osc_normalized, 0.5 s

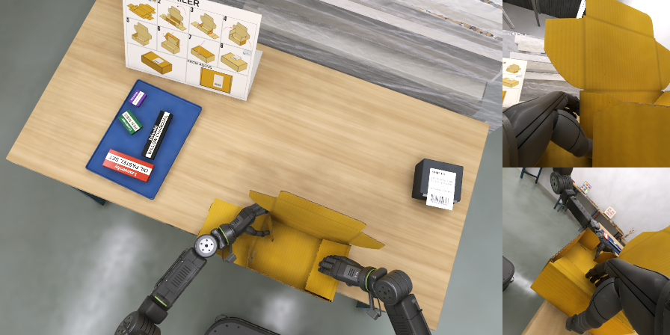R 460 -96 862, 1 10 -99, 6 99 10, 69, tips 13 1 104, 17 84 105, 3 82 105, -11 80 103, -23 78 91. L 539 132 823, 33 -78 -53, -86 -2 -51, 58, tips 20 -9 104, 18 -79 105, 3 -81 105, -11 -81 102, -23 -82 89. Base. Camera 311 114 2165, 26 9 -96, 36 -93 1

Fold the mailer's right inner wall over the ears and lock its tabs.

[0.006, 0.012, -0.018, -0.017, 0.007, 0.017, -0.51, 0.002, 0.057, 0.001, 0.000, 0.000, 0.000, 0.005, 0.016, 0.002, 0.000, 0.013, -0.001, 0.001, -0.065, 0.006, 0.000, 0.000, 0.000, 0.000, 0.000, 0.000, -0.71, 0.000, 0.000, 0.000, 0.000, 0.000, 0.000, 0.000, 0.000, 0.000, 0.000, 0.000, 0.000, 0.000, 0.000, 0.000, 0.000, 0.000, 0.000]
